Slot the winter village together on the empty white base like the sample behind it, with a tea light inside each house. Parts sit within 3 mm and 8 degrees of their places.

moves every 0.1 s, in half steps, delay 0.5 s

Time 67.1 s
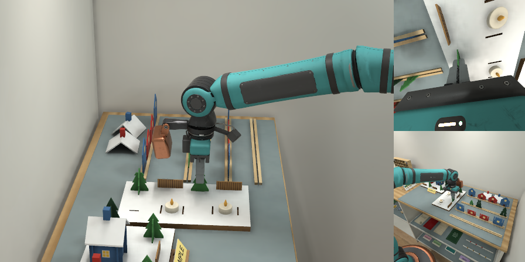C526 R503712609500600500495500400002

R503498498
R503480498
R503450498
R501428502500508500500
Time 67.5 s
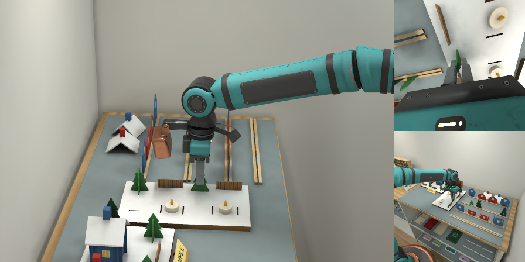C526 R503712609500600500495500400013

R501428509500522500500
R498440520500534500500
R497454533500542500500
R496466543500544500510
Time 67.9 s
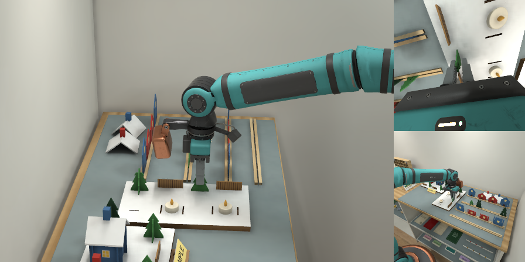C526 R503710609500600500495500400013

R494476548500544500500
R493484554500544500500
R493486554500544500500
R494490555500544500500
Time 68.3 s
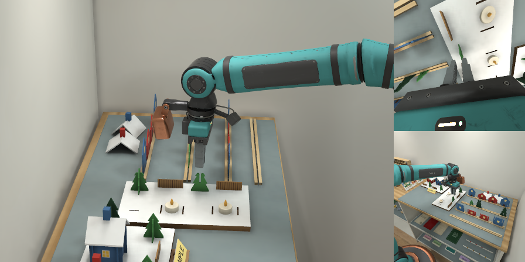C526 R503699612500600500478500402013

R494492555501542502500
R494496555501542502500
R494496555502544499500
R493496554502544499500
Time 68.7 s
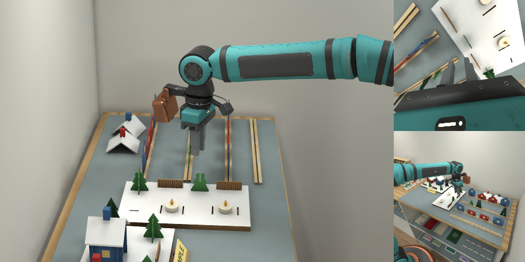C526 R501696621500600500453500412023

R491498555502544499500
R491500555501542502500
R494500555501542502500
R495504553500544500500
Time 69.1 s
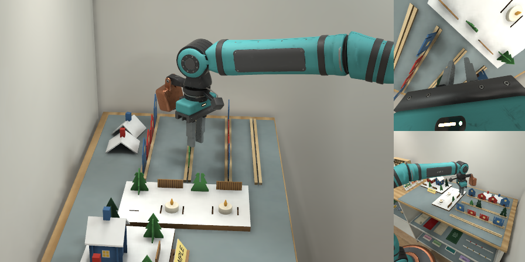C526 R500695631500600500431499427023

R494510548500544500500
R495512541500544500500
R497514533500542500500
R498518523500542500500
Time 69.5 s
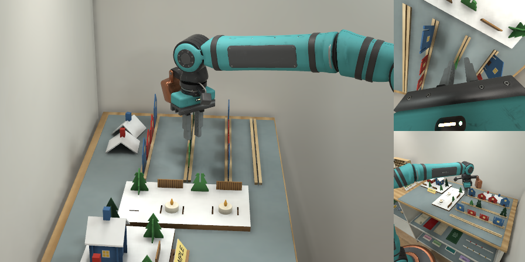C526 R498695641500600500415500448023

R499520514502544499500
R501520509502542499500
R503520505500536500500
R501516502500526500500
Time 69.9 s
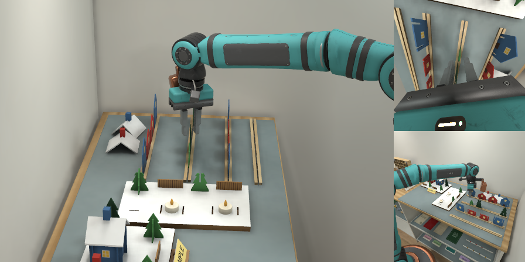C526 R496697648500600500404500473023

R503510501
hold
hold
R502496499501500502500
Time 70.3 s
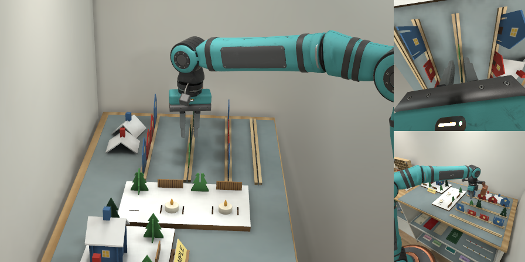C526 R496701651500600500400500498023

hold
hold
hold
R503508498
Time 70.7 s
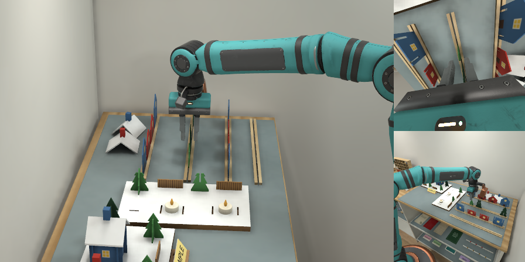C526 R496703651500600500400500504023

R502520496500498500500
R501526497
R502524499
R502516499
R503510498
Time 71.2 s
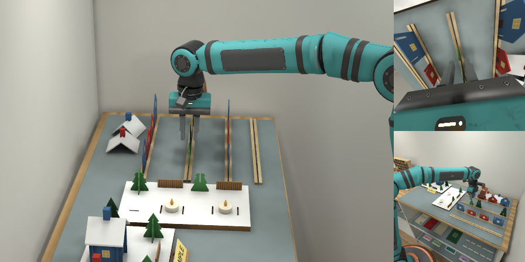C526 R496703651500600500400500504023

hold
R502500499
hold
R502496499500500500476
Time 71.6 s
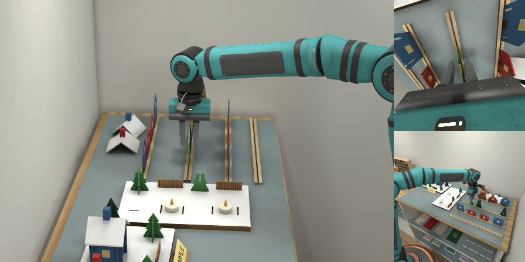C526 R496708651500600500400500503023

hold
hold
R502498499
R502486499
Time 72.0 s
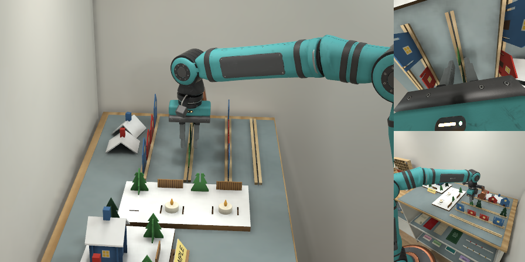C526 R496709651500600500400500503023

R502466499
R504438488
R509418469
R513412441
R516420415
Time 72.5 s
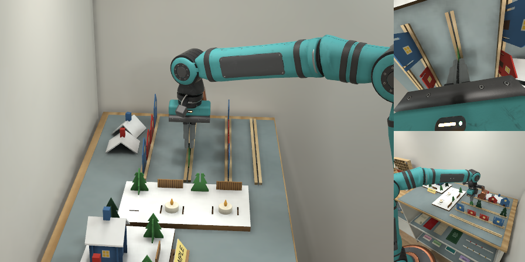C526 R496709651500600500400500503002

R518438395500502500500
R520450384
R521460381
R523464380
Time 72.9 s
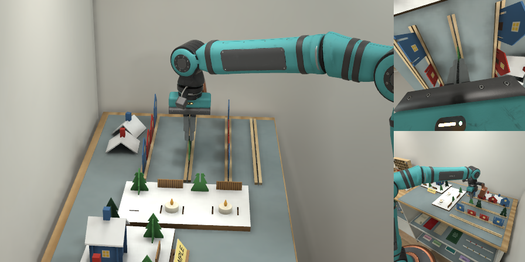C526 R496699648500600500400500503002

R521480389
R518500404
R512520432
R506534461
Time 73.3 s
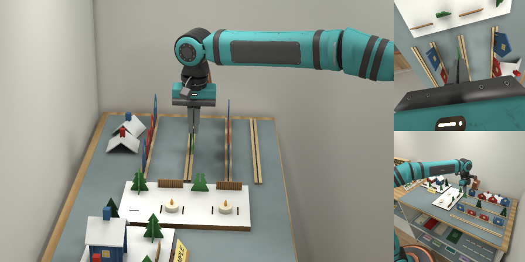C526 R499688630500600501400500504002

R504530483
R504518495
hold
R503498498500502500500
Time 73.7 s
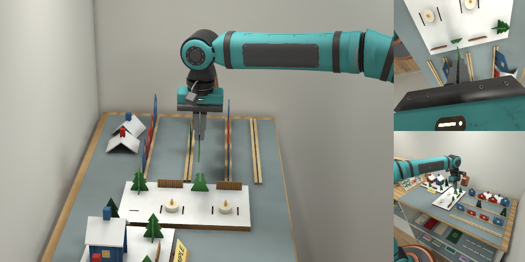C526 R503686612500600501400500504002

hold
hold
hold
R502500499
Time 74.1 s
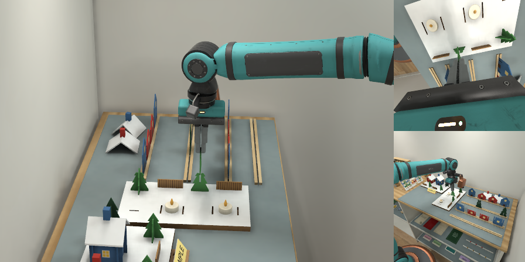C526 R503691609500600500400500504002

R502504499500498500500
R502508499
R502510499
R503510498
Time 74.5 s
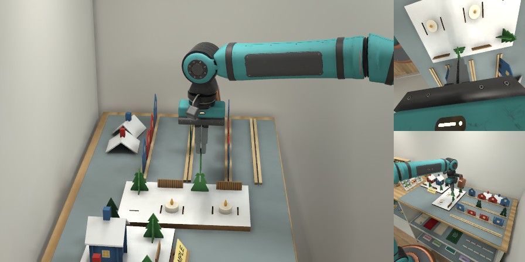C526 R503691608500600500400500505002

R503510498
R502510499
R502510499
R502510499
